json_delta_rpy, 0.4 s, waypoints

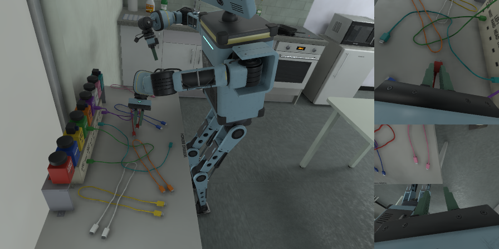R 312 -396 205, -32 28 -91, -6 -96 -27, 34. L 442 85 58, 14 67 -73, 98 -19 1, 15. Base. Camera 471 1011 798, -23 -75 -62, -97 20 13

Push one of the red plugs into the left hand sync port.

{"right": {"position": {"x": 0.5, "y": 0.4, "z": -0.7}, "rotation": {"roll": -0.6, "pitch": -0.6, "yaw": -0.2}}, "left": {"position": {"x": 17.8, "y": 37.2, "z": 70.0}, "rotation": {"roll": 0.5, "pitch": 0.2, "yaw": -16.7}, "grip": 0.00}, "base": {"forward": 0.2, "left": 0.8, "turn_left": 0.0}}
